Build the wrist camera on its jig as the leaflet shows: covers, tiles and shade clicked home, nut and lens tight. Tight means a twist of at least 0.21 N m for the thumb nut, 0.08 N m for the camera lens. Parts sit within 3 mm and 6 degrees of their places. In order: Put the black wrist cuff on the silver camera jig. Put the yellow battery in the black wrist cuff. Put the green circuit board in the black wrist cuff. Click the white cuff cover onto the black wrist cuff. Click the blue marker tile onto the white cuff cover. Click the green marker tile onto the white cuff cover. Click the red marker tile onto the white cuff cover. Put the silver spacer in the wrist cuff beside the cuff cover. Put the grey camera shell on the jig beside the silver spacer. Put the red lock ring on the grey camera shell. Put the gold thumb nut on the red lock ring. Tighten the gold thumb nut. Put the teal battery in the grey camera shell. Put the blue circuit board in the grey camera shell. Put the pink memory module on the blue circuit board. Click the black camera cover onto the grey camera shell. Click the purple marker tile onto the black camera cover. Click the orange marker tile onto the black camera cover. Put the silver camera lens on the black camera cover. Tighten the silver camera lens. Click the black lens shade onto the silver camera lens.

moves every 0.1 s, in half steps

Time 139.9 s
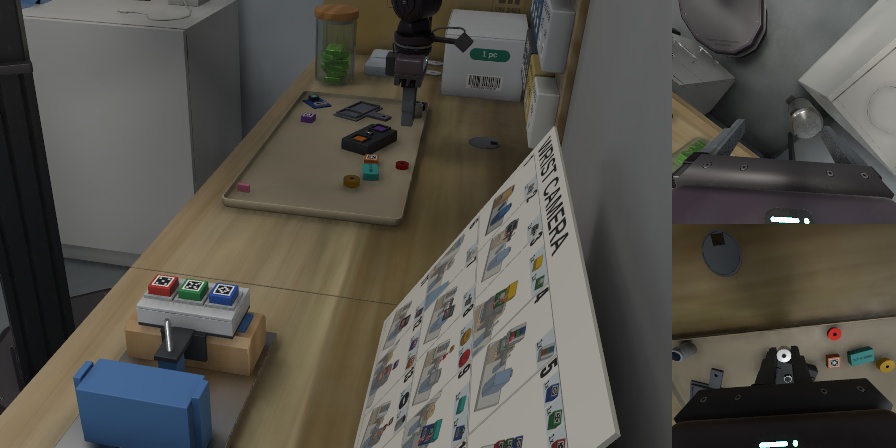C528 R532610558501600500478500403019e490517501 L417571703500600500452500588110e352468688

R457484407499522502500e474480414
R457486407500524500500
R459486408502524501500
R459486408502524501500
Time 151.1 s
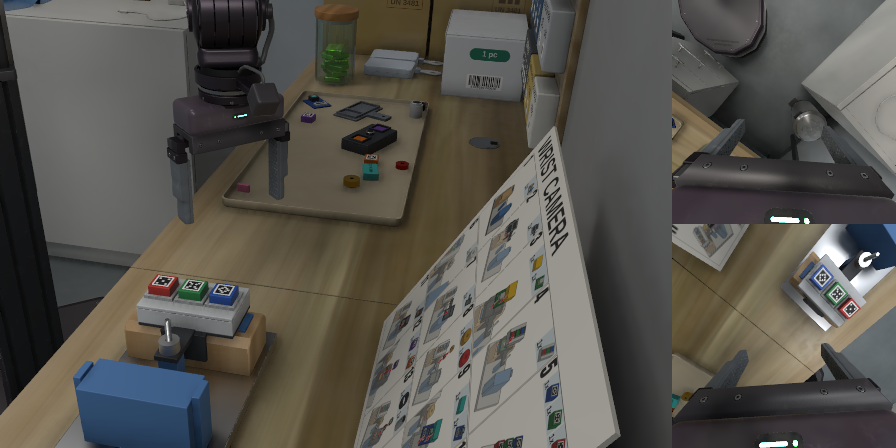C528 R470592435500600500421500439105e421466441 L416571693500600500452500588110e351467678

R511504554501462498500
R510504553500464500500
R512506552500464500500
R511506551500464500500
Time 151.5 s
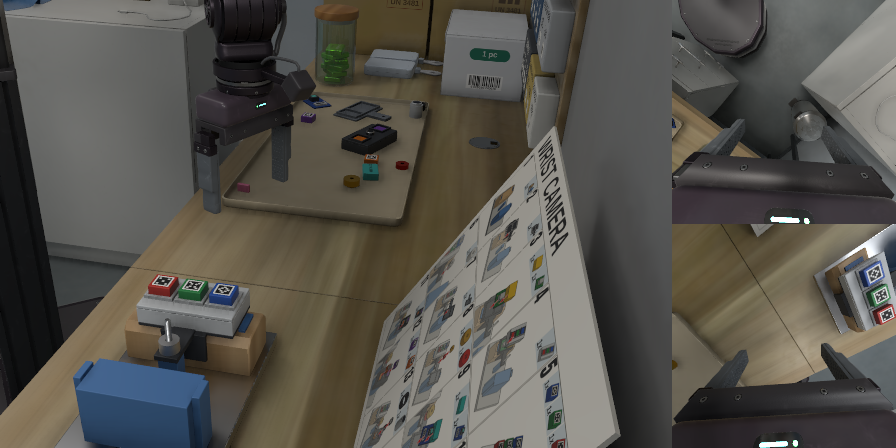C528 R473593446500600500441500419105e424466441 L416571693500600500452500588110e351467678

R511506554500462500500
R511504554500462500500
R511504554501464498500
R511506551501464498500
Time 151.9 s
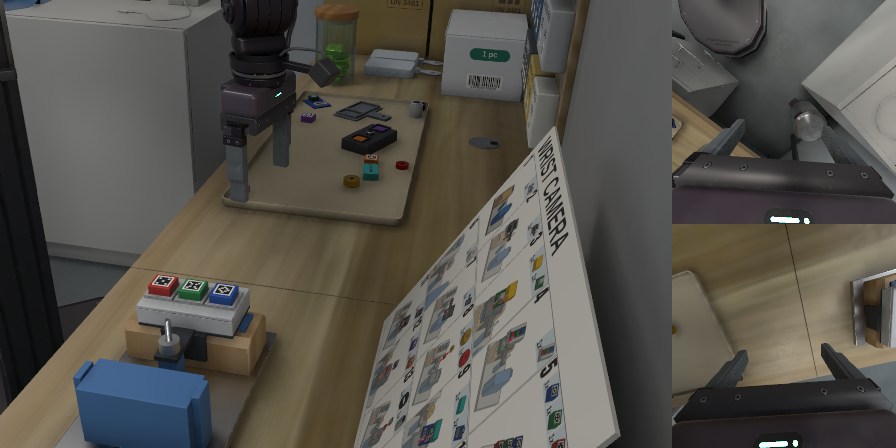C528 R476594458500600500467500406105e429468441 L416571693500600500452500588110e351467678

R511506551500464500500
R511504551500464500500
R511504554501462498500e524526497
R511506554500462500500
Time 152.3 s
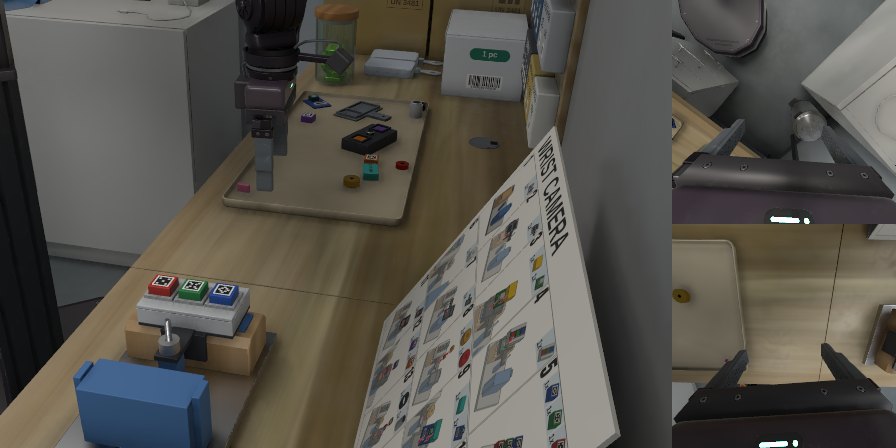C528 R479595468500600500491500400105e435472441 L416571693500600500452500588110e351467678

R511506554500464500500
R511506551500464500500
R512504552501464498500
R511504554501464498500
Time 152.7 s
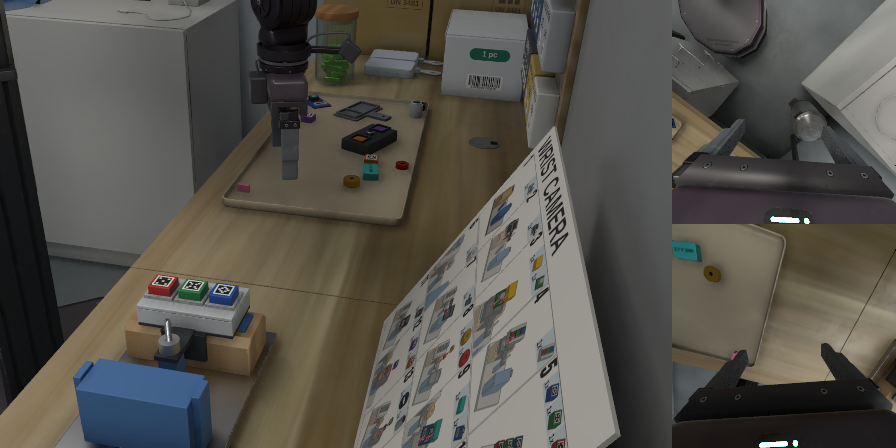C528 R482597482500600501522501403105e442478441 L416571693500600500452500588110e351467678

R510506553500462500500
R511506551500462500500
R512504552500464500500
R511504554500464500500
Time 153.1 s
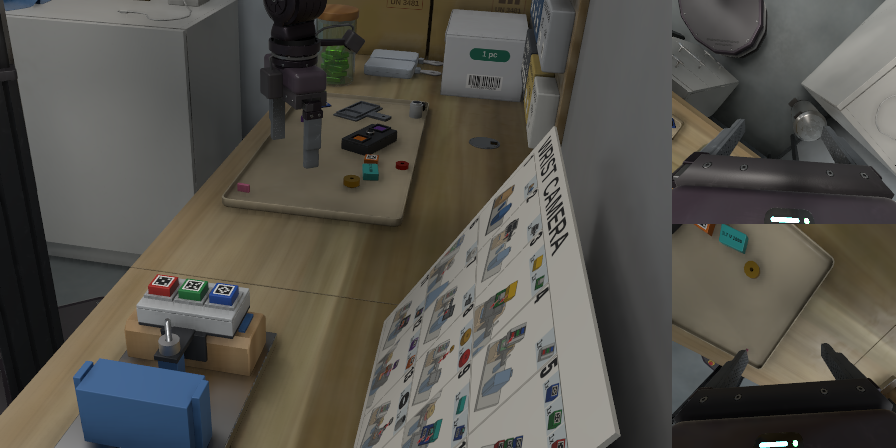C528 R484598492500600501546501411105e449485442 L416571693500600500452500588110e351467678

R512506552500462500500
R511506551500462500500
R511504551501464498500
R511504554501464498500
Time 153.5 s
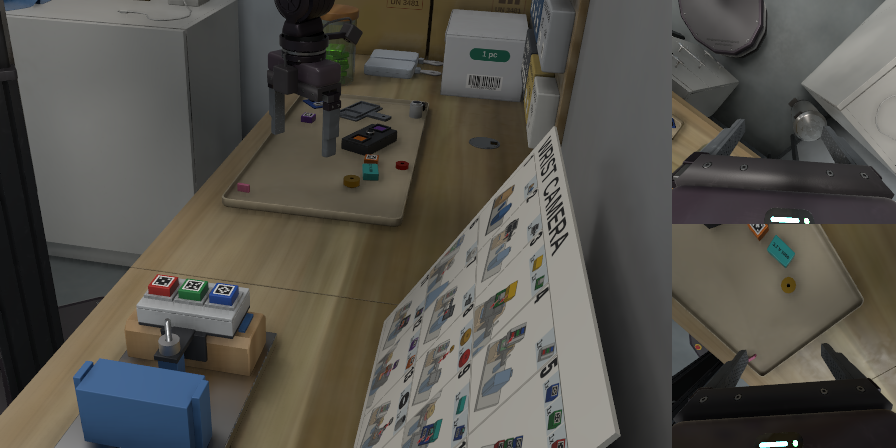C528 R487600505500600501572501430105e457495446 L416571693500600500452500588110e351467678

R512506552500464500500
R512506552500464500500
R512504552500462500500
R512504552498462499500
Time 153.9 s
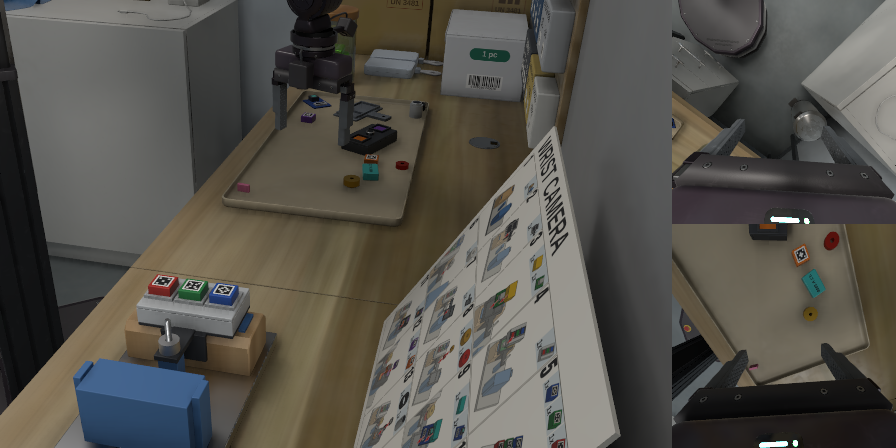C528 R490601517499600500589501454105e464505452 L416571693500600500452500588110e351467678

R510504553501464498500
R510506553501464498500
R511506551500464500500
R511506551500464500500e534528546
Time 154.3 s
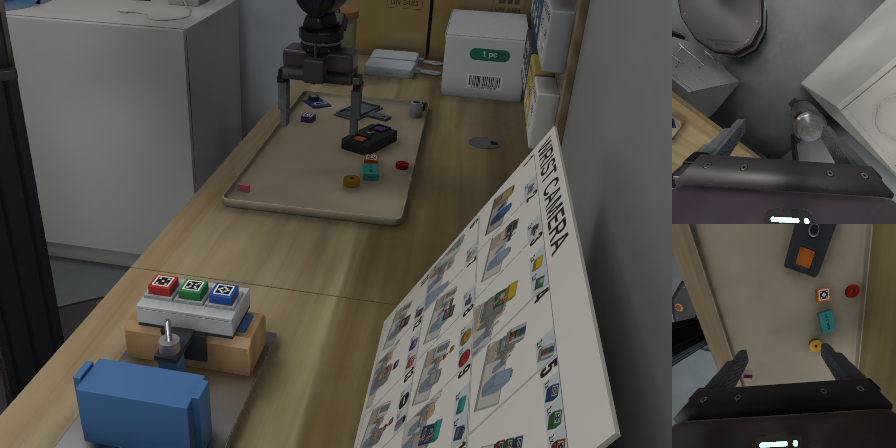C528 R493603529499600501598501480105e471513460 L416571693500600500452500588110e351467678

R511504551500464500500e537514548
R512504552500462500500e538506551
R512504552501462498500e537498552
R511506551501464498500e537492552
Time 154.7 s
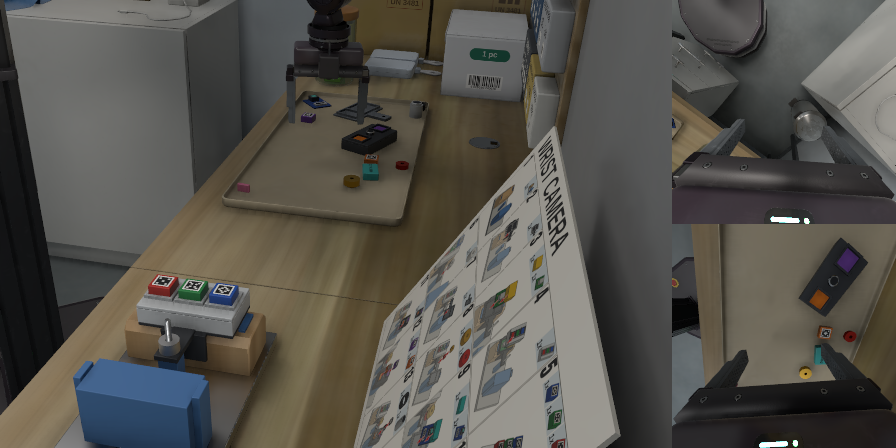C528 R496604541500600501600500509105e479514471 L416571693500600500452500588110e351467678

R511504551500464500500e536492557
R512504552500464500500e532494556
R512504552501462498500e527496555
R511506551501462498500e526490557
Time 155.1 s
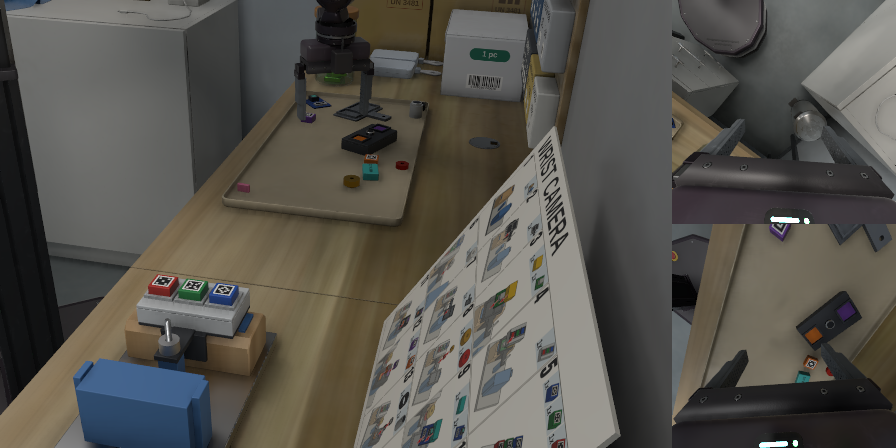C528 R499605553500600501593500537105e486513482 L416571693500600500452500588110e351468678

R511504551500464500500
R513504551500464500500
R512506552500464500500
R512506557501464498500e514496564
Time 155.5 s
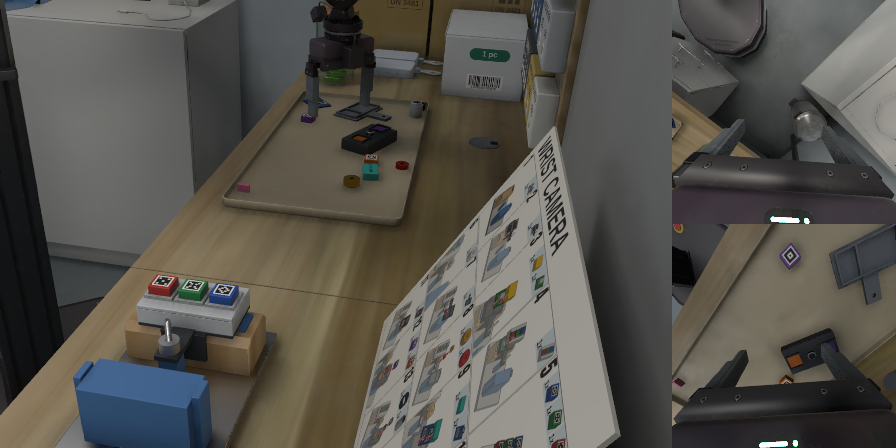C528 R502607565499600500579500561105e490512495 L416571693500600500452500588110e351468678

R513506565501462498500e515486576
R518506573501464498500e511488586
R521506582500470500500
R520508584500476500500
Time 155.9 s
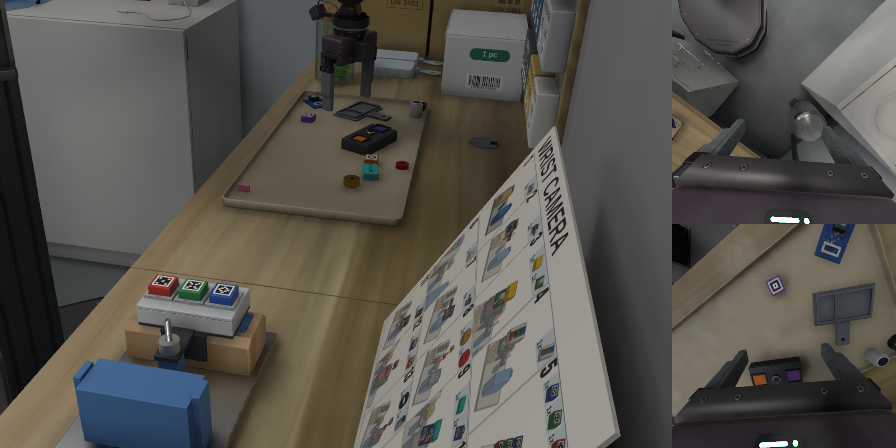C528 R506609582499600500562500579105e492510513 L416571693500600500452500588110e351467678

R516506572501486498500
R512504550501494498500
R506500523
hold
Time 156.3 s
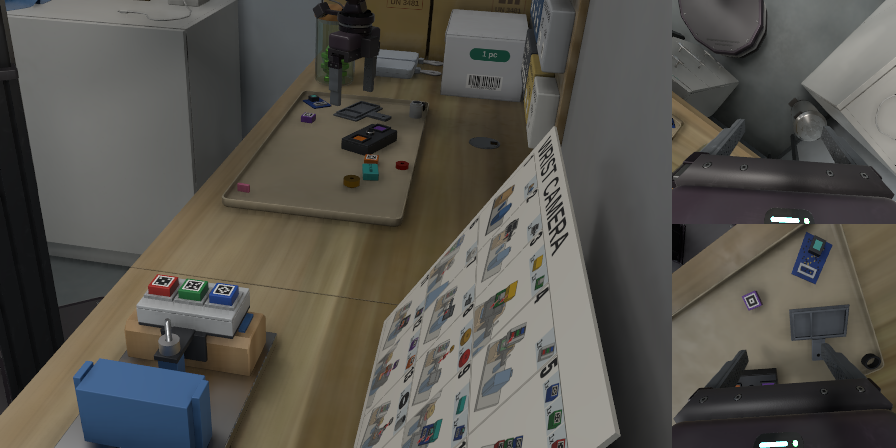C528 R508610592500600500558500582105e490511526 L416571693500600500452500588110e350467678

R499498497
hold
R498500499 B501501500
B507507500
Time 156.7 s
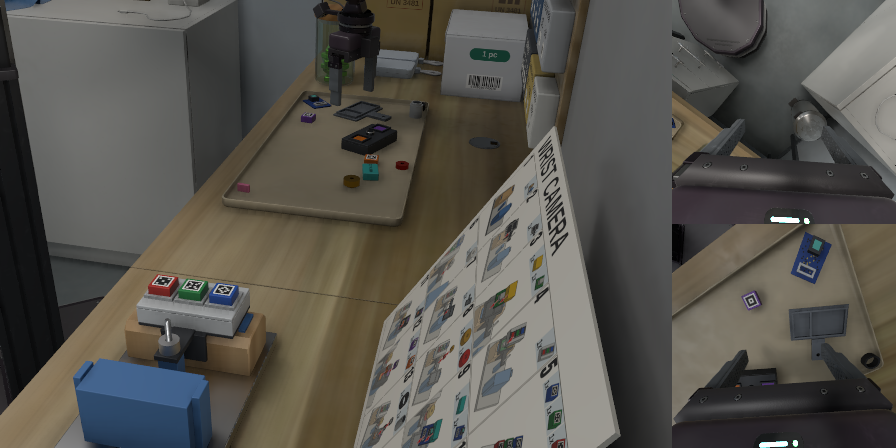C528 R508610592500600500558500582105e490511526 L416571694500600500452500588110e351468678

B517518500
B525527499
B527529499
B522523500
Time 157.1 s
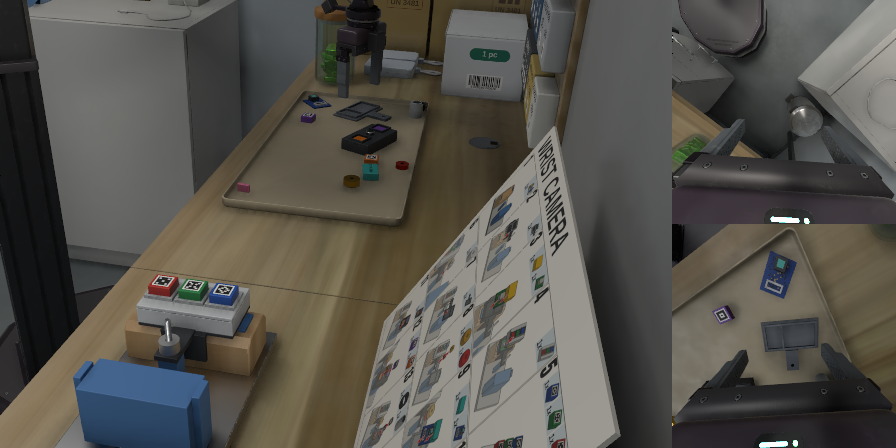C528 R512610605500600500558500581105e493511539 L420571707500600500452500588110e355467691

B511511500
hold
hold
hold
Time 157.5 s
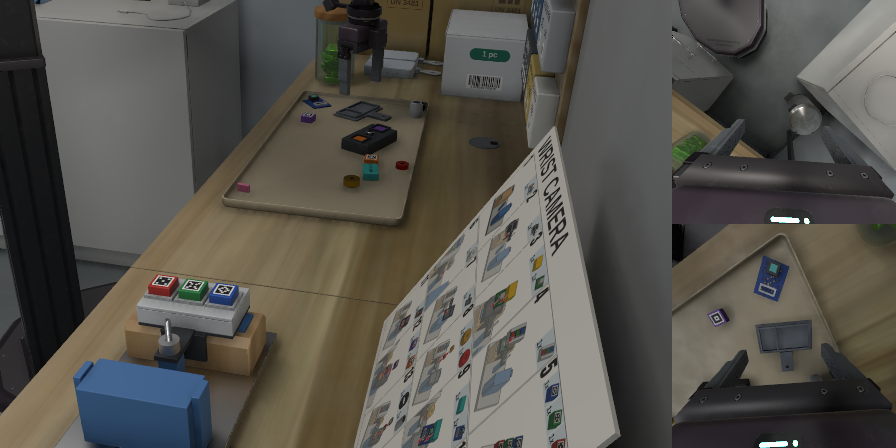C528 R512609607500600501558499581105e495511541 L421570708500600500453500588110e355468695

hold
hold
hold
hold
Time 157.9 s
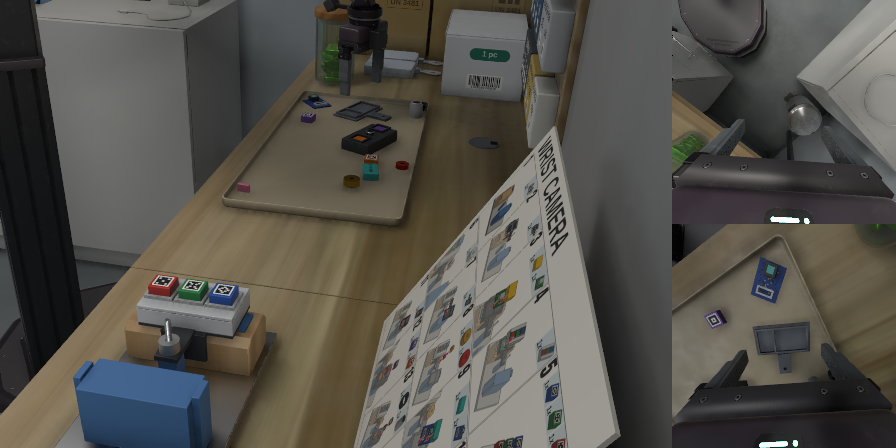C528 R513610609500600500558500581105e494511543 L421571711500600499452500588110e356467695

hold
hold
R497516498
R496536499
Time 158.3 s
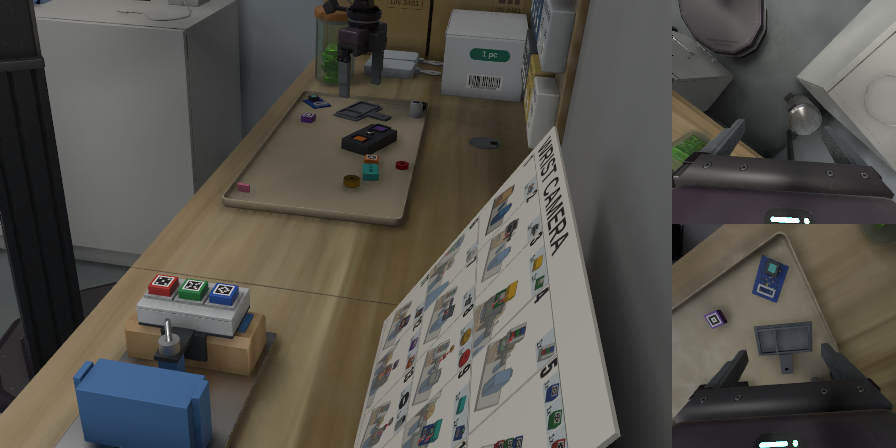C528 R512612608500600500558500581105e494512542 L421571710500600500453500588110e355467695

R496544499
R498542496
R497532493
R498522496
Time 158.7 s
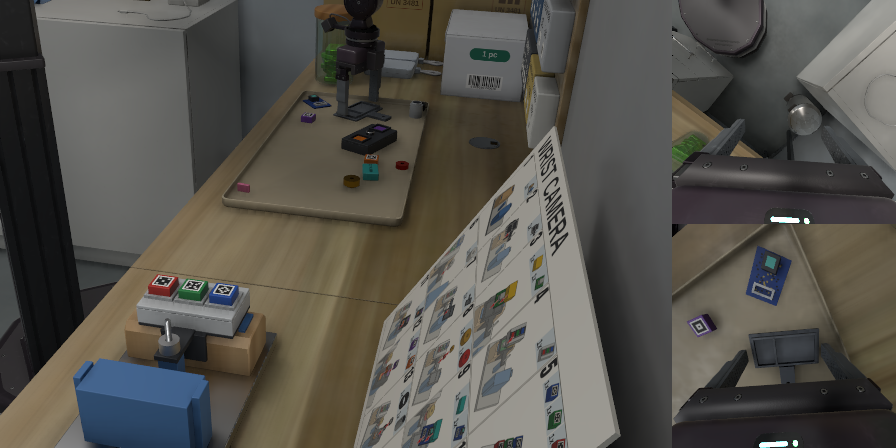C528 R512621608500600500558500581105e492516545 L421571710500600500453500588110e355467695

R499510497
hold
hold
R499498497500500500460
R499498497500500500460
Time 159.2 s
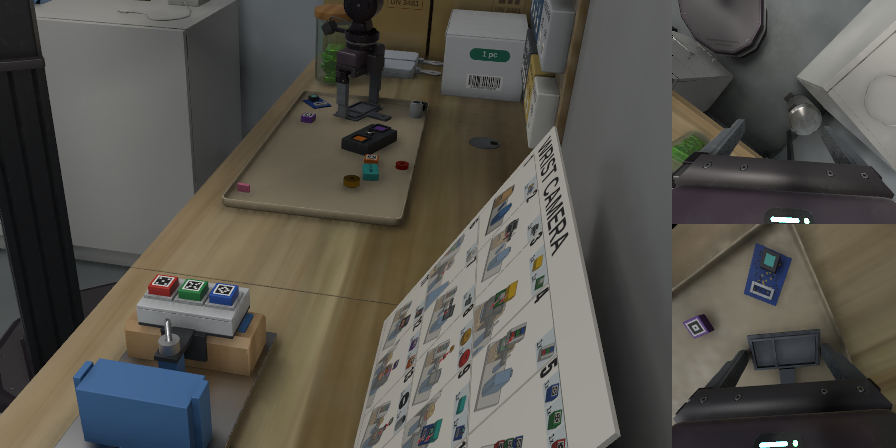C528 R512622608500600500558500581105e492517545 L421571710500600500453500588110e355468695

R498498499500500500460
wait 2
R499498497500500500460
R499498497500500500490
R498498496500500500490
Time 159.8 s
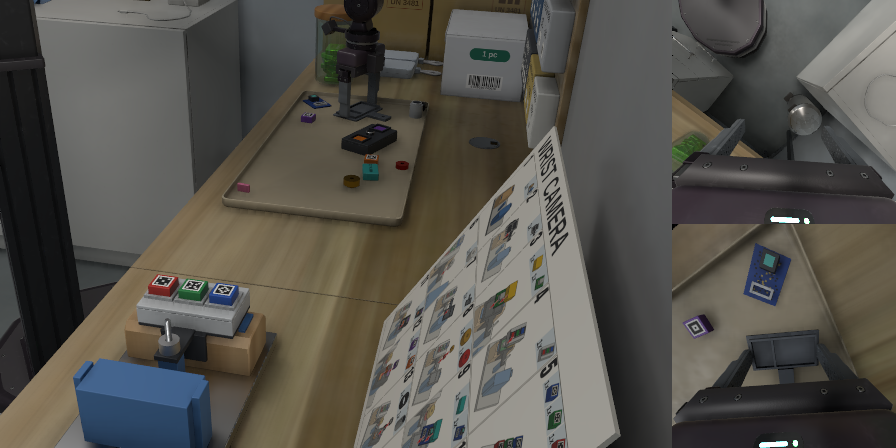C528 R512621608500600500558500581092e492517546 L421571710500600500453500588110e355467695

R498498496501500498490
hold
hold
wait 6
R501500496
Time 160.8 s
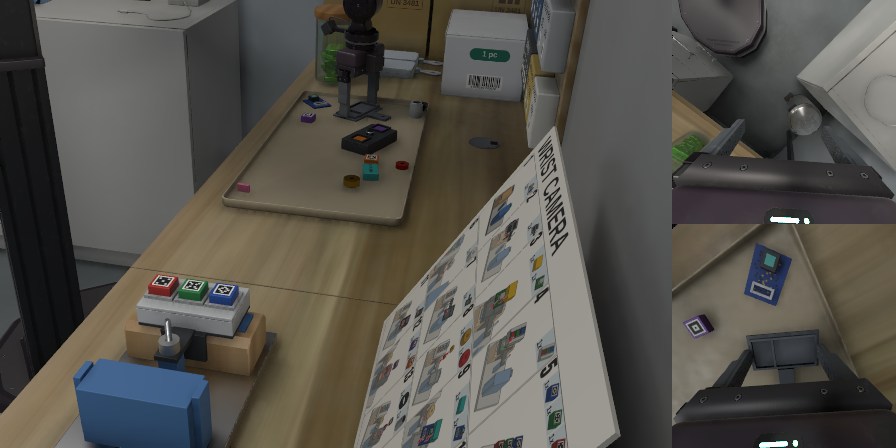C528 R512621608500600500558500581092e492517545 L421571710500600500453500588110e355467695

hold
hold
hold
R497476491
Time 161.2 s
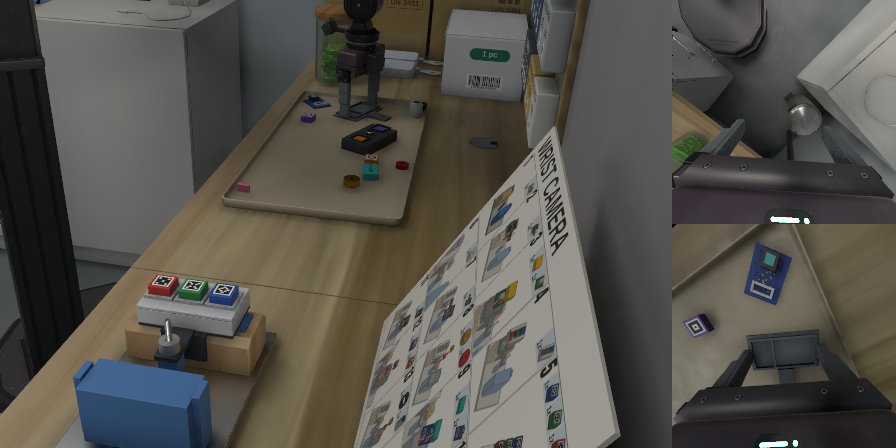C528 R512621607500600500558500581092e492517545 L421571710500600500453500588110e355467695

R495452479500500500500
R489442456500504500500
R480448430500510500500
R478462419502522501500
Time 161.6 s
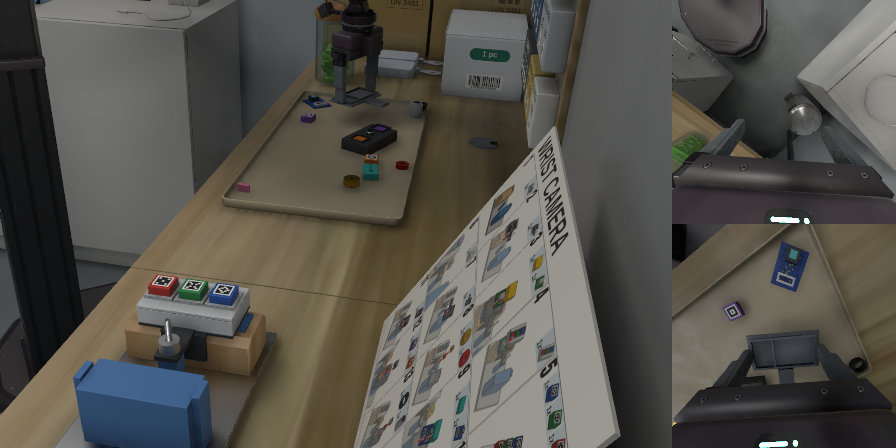C528 R509610597501600501563499578092e496511532 L421571710500600500453500588110e355468695

R481478421501532503500
R483488430499536502500
R484492443499536502500
R486494446499536502500
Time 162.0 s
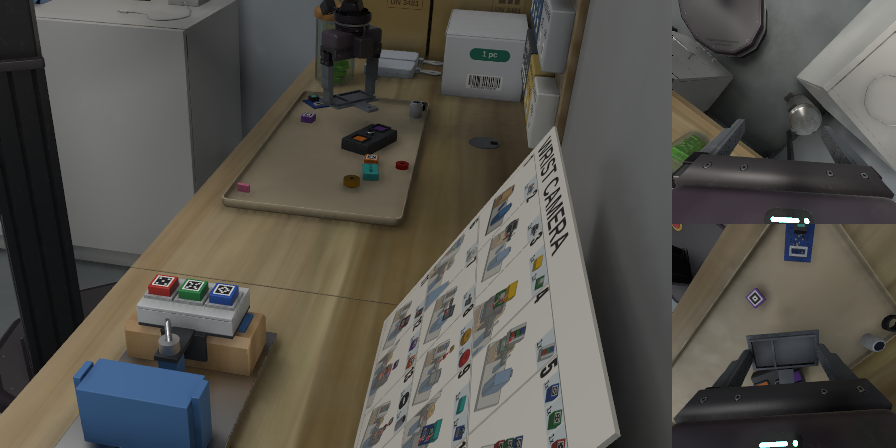C528 R506607583500600500581500558092e495510516 L421571710500600500452500588110e355468695

R487494445500536500500
R487494445500536500500
R484494445500538500500
R486494446500538500500
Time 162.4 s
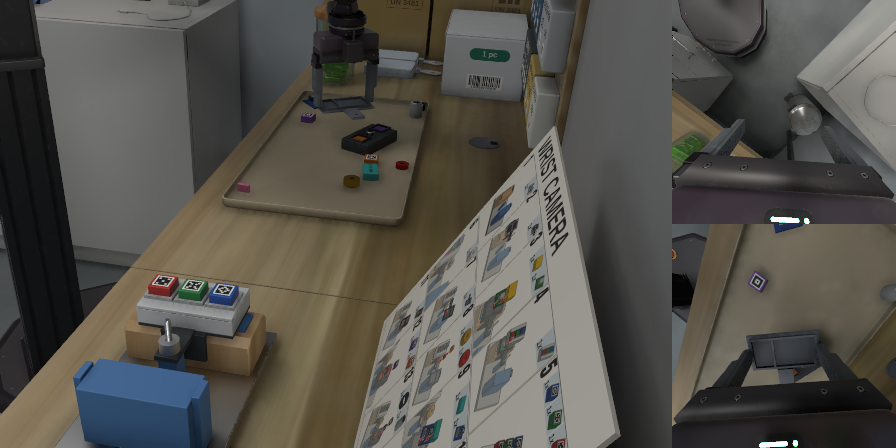C528 R503606571500600500595500533092e493510504 L421571710500600500453500588110e355468695

R486492446500536500500
R486492446500536500500
R486494446500536500500
R486494446500536500500
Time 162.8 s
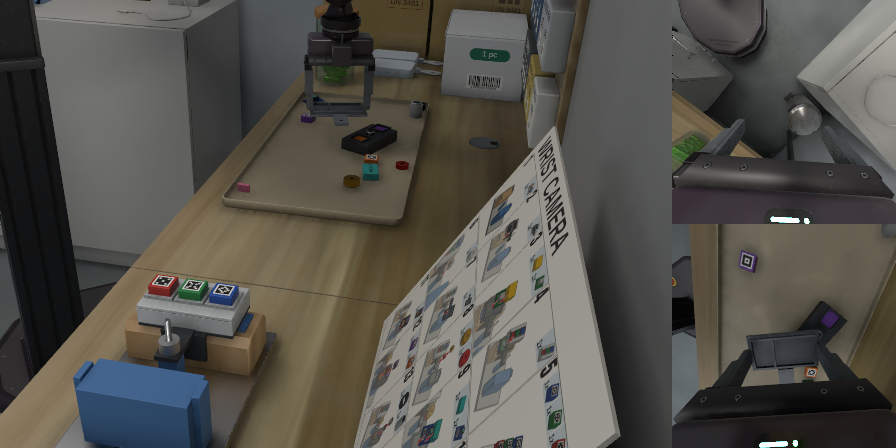C528 R500605560500600500600499505092e488509493 L421571710500600500453500588110e355467695

R486494446500536500500
R486494446499536502500
R486492446501536503500
R486492446500536500500
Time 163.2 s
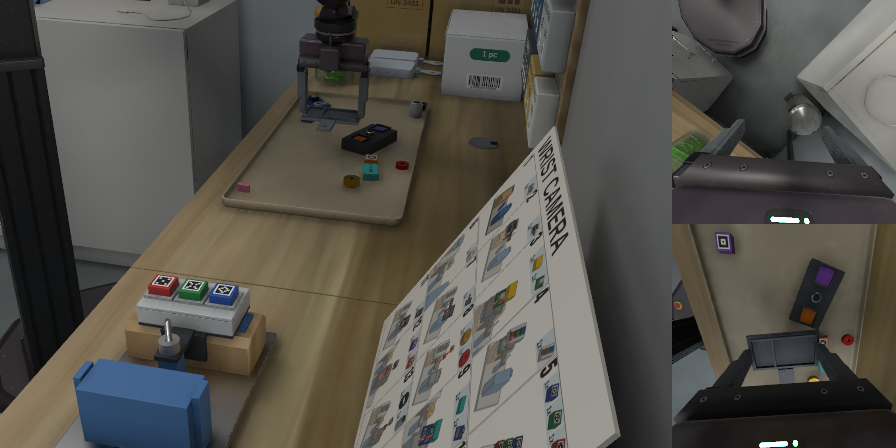C528 R498603548500600500597500478092e482506483 L421571710500600500453500588110e356467695

R486494446500536500500
R486494446500538500500
R486494446500538500500
R486492446500536500500
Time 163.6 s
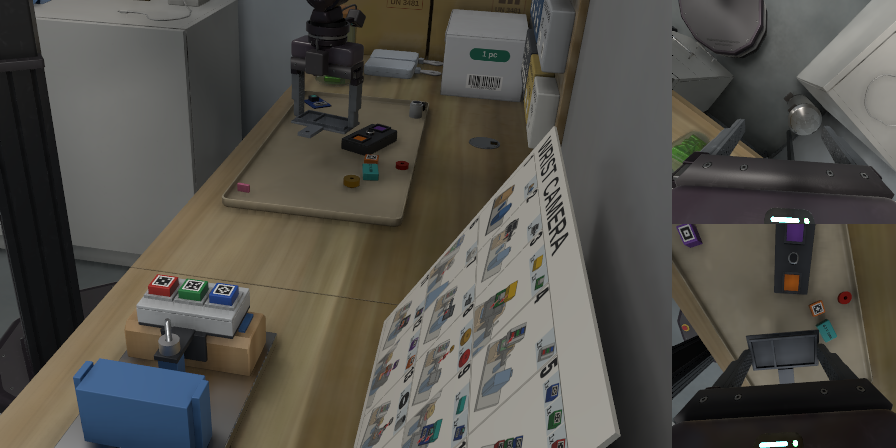C528 R495602536500600500587500451092e475503473 L421571710500600500453500588110e356467695

R486492446500536500500
R486494446500536500500
R486494446500536500500
R488492448500536500500
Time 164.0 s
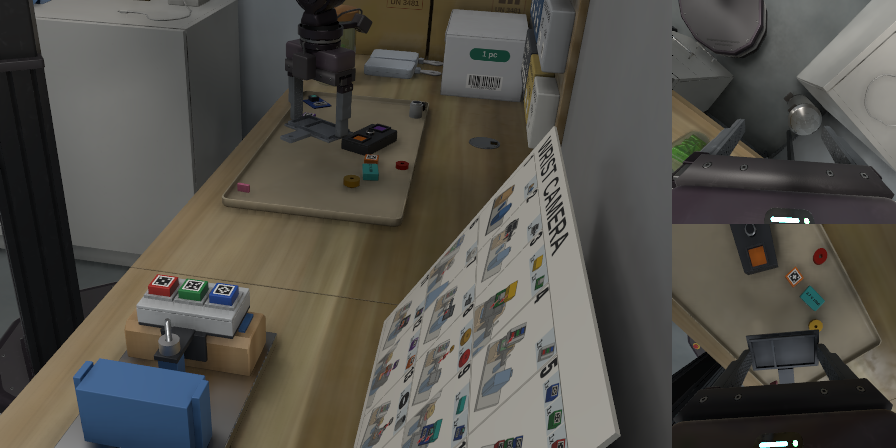C528 R492601525500600500570500429092e466498466 L421571710500600500453500588110e356467695

R486492446500536500500
R485494448500536500500
R485494448500536500500
R485494448500538500500
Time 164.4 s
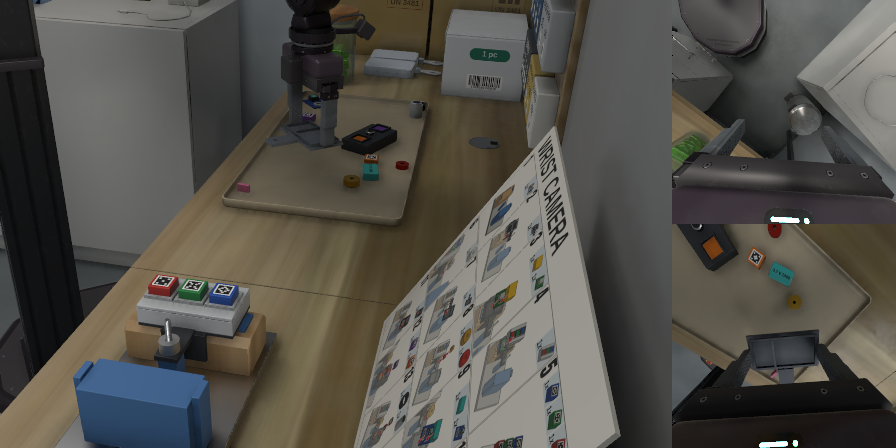C528 R489599513500600500548500412092e456493460 L421571710500600500453500588110e356467695

R486494446500538500500
R486492446500536500500e452484481
R486492446500536500500
R486492446500536500500
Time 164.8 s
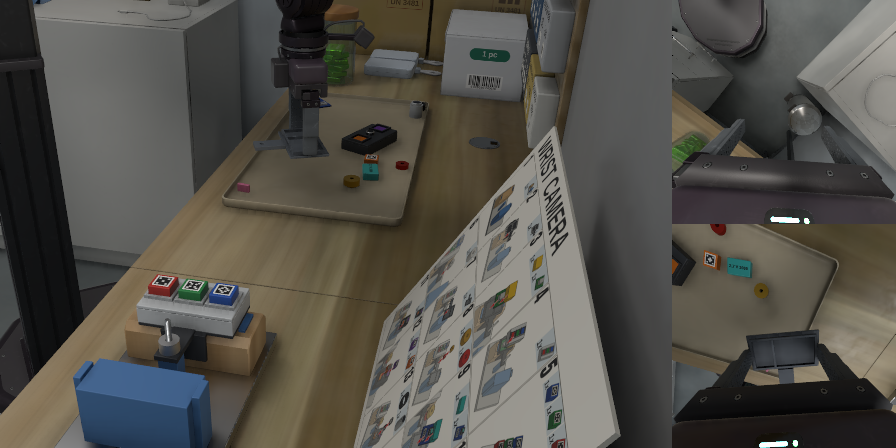C528 R487598502500600500521500402092e446489456 L421571710500600500452500588110e356468695

R484492443500536500500
R482492431500534500500
R479492425500528500500
R482492431500518500500e453484494
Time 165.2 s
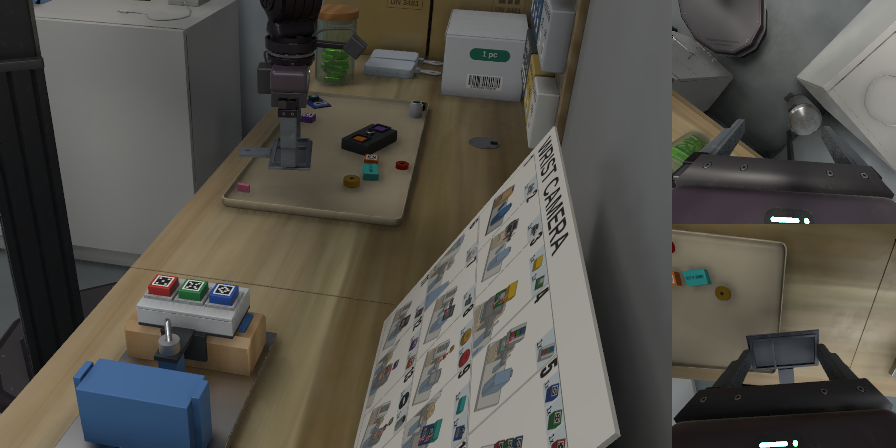C528 R483596487500600500498500400092e435483454 L421571710500600500453500588110e356468695

R487492449500510500500
R492496473
hold
hold
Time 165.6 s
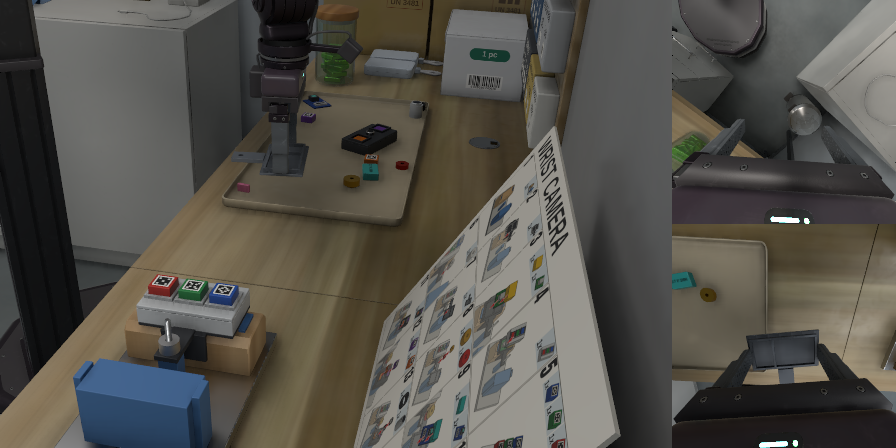C528 R482596482500600500495500400092e430481453 L421571710500600500452500588110e356467695

hold
R498498499
hold
B497497500
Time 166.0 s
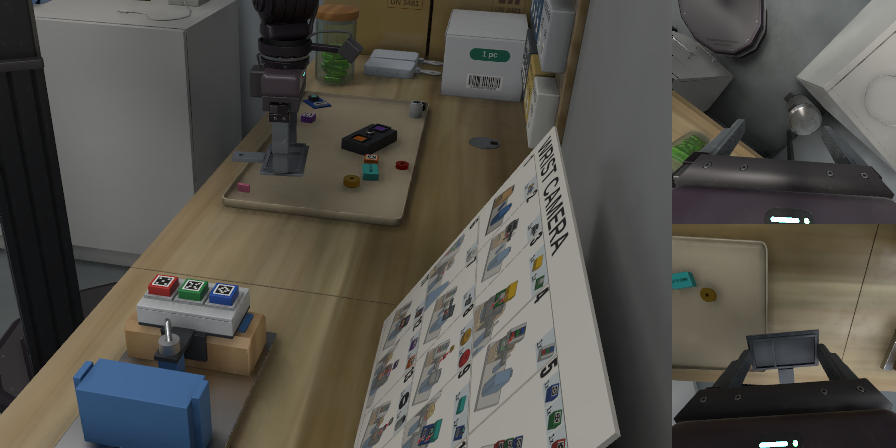C528 R482596482500600500495500400092e430481453 L421571710500600500453500588110e356467695

B489488501
B479476501
B471467501
B468464500
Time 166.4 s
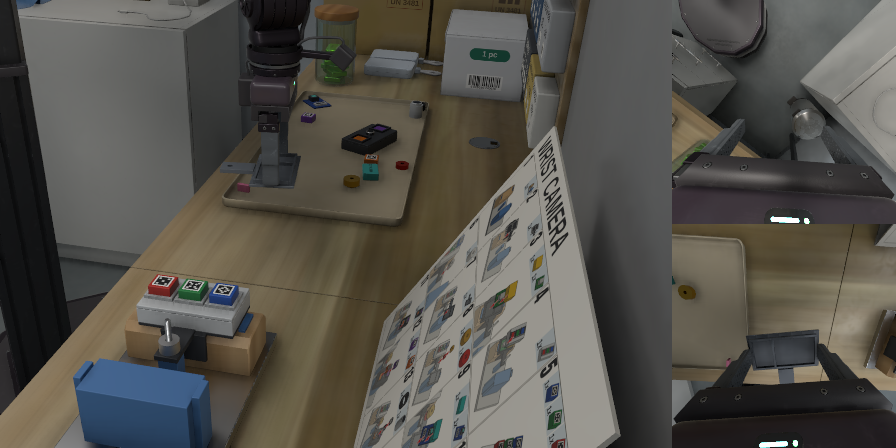C528 R479596468500600500495500400092e427481442 L417571696500600500452500588110e352467683

B472468500
B480478501
hold
hold
